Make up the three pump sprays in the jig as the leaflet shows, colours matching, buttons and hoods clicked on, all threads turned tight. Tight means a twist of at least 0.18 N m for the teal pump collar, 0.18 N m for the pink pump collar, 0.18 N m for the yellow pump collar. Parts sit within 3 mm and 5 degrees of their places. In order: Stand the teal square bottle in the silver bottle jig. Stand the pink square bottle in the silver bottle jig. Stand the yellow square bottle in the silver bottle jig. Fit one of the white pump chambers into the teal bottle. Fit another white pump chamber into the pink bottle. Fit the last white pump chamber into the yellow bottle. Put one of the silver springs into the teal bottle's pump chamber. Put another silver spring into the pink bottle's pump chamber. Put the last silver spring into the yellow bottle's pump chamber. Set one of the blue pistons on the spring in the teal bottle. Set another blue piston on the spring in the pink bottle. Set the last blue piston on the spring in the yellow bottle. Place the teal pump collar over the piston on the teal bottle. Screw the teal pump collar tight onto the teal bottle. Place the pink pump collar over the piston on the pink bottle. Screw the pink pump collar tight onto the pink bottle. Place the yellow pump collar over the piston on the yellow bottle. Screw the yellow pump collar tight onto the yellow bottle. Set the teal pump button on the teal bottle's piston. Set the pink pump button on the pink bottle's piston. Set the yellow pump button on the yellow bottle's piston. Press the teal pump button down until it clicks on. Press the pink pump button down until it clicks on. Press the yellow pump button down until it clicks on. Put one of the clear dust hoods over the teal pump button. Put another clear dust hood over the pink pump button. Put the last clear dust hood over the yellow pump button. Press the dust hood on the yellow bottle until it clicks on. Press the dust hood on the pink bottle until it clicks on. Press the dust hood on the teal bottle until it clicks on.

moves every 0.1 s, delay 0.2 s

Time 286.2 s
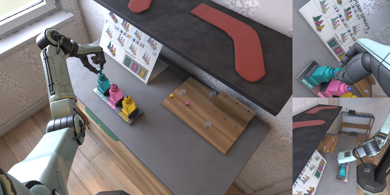C557 R442678410525595481563499578004t519540648i521571650m508554576r486551567e435649316

R505501495510500513500
R504502496511500513500
R503503497508501510500
R502503499505501507500
hold
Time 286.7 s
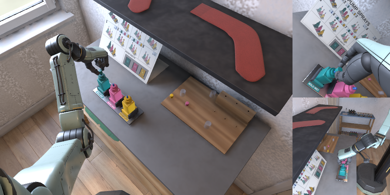C557 R444679408504600498563499578004t519540648i521571650m508554576r486551567e443658306

hold
hold
R500500499
hold
hold
hold
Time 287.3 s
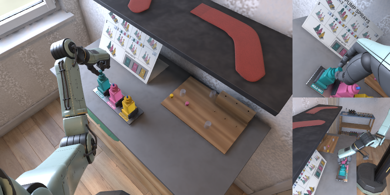C557 R444680409500600501564500577004t519540648i521571650m508554576r486551567e444659305

Rt501505499i501495499
R500501500t501500500i500499500
Rt500499500i500501500
hold
R500500500t500499500i500501500
Ri500501500
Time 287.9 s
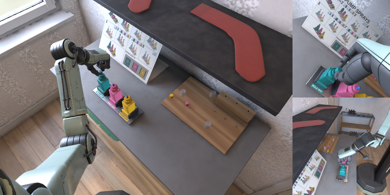C557 R444680409500600501564499577006t520538649i521572650m508554576r486551567e443659305

R500499500t500495500i499505500m500500501r500500501
R501497500t500494500i499507500m500500502r500498506
R504489499t500496500m500499508r500499506
R510484497m500499505r500499507
R525489493501499500500m500499508r500499506
R540499489500498500500m499500506r500499505
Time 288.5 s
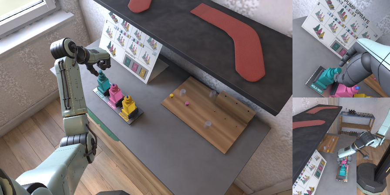C557 R445677408500600501564499577015t519532649i520580650m508553581r486550573e444658306

R548508488m499500506r500499503
R550513488500499500500
R550516489m500500502
R549517489500499500500
R550518489500498499500
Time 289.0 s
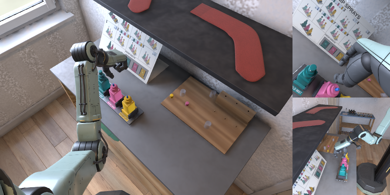C557 R465679403500600501562499579015t519532649i520580650m508552589r486548579e453662300

R550517489
R550517489501499500500
R550517489501499500500
R549517489500499499500
R549517489500499499500
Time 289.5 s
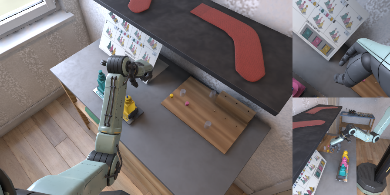C557 R496689396500600501559499580015t519532649i520580650m508552590r486548579e466667291

R549517489500499499500
R550517489501499499500
R550517490501498499500
R549517489
R549517489500499499500
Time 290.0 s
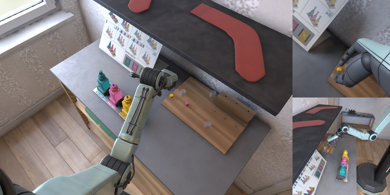C557 R523699390500600501557499582015t519532649i520580650m508552590r486548579e475667288

R548517490
R541515491501499500500
R531512493
R517507496
R505502499
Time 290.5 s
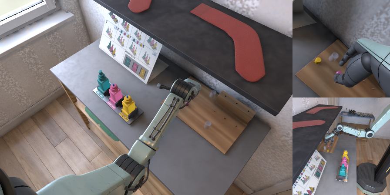C557 R546707385500600501555499583015t519532649i520580650m508552590r486548579e484664288

hold
hold
R498507501
R497514502
R497515502
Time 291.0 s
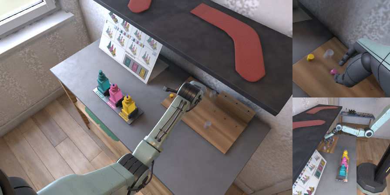C557 R551709385501600502555498583015t519532649i520580650m508552590r486548579e486664288

R498510502
R499505501
hold
hold
Rt500502500i500497500
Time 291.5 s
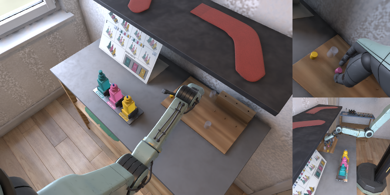C557 R550715385501600502555498583015t519532649i520580650m508552590r486548579e485664288

R500500499t500505500i500494500
Rt500505500i500494500
Rt500504500i501493500
Rt500504500i501494500
Rt500504500i501493500
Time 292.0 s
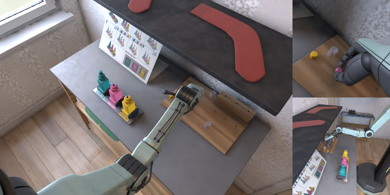C557 R550715385501600502555498583008t519537649i521574651m508552590r486548579e485664288

Rt500502499i500497499
Rt501506498i501494497m500500498r500500498
Rt501510497i502491496m500500496r500500496
Ri502490497
R498498500t501510497m500500496r500500496
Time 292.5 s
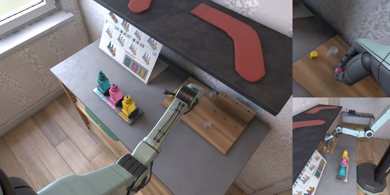C557 R550715385501600502555498583004t520538648i522570650m508552588r486548577e485664288

R492487500499500499500m500500496r500500497
R483476501m500500496r500500497
R468472503499499497500m500500496r500501497
R456473504497498495500
R449475505496498495500m500500496r500501497
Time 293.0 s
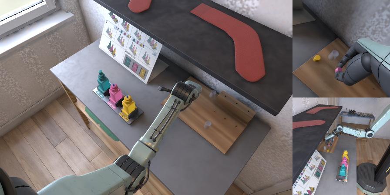C557 R542706386503600501555497584004t520539648i522570650m508553581r486549572e481666287

R447477505497498495500
R447479505497498496500m500501497r500501498
R448479505496498496500
R448479505496499496500m500501498r500502499
R447480505497499496500
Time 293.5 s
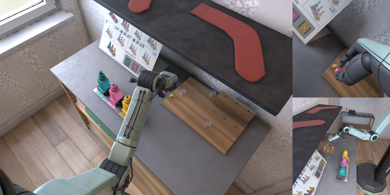C557 R514694388513599496552497586004t520539648i522570650m508554577r486550568e469668287

R446480505497498495500
R447480505496498495500
R447480505496498496500
R447480505497498496500
R447481505497498495500
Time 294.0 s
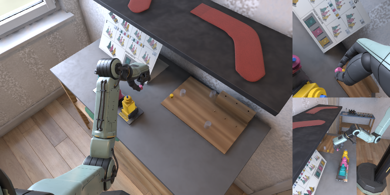C557 R488684390522597491549497587004t520539648i522570650m508554575r486552568e460668290

R448482505496498496500
R454487504497499497500
R464492503
R481497501t502509498
R495498500
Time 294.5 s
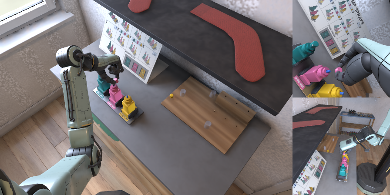C557 R460675392530594487547498588004t520539648i522570650m508554575r486552568e446663298

R501500500
hold
hold
hold
R500506500
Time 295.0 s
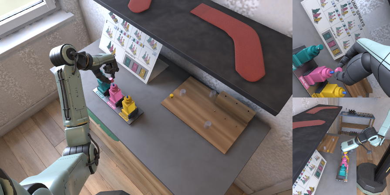C557 R459674393529595487547498588004t520539648i522570650m508554575r486552568e445663299

R500511500
R500510500
R500505500
R501503500
R502502499501499502500
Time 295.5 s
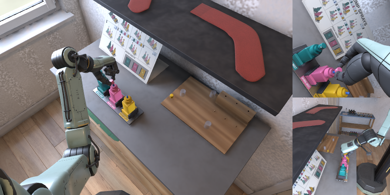C557 R459678393529595487547498588004t520539648i522570650m508554575r486552568e446664297

R504501498504499508500
R506501497506500512500
R506501496507500515500
R505502497508500515500
R503503498507500512500
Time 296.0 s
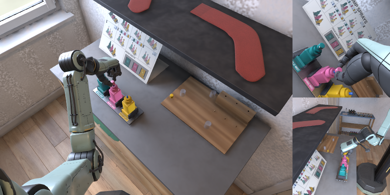C557 R460679392514599494546499589004t520539648i522570650m508554575r486552568e450666293

R501503499504500508500
hold
hold
R500500500
hold
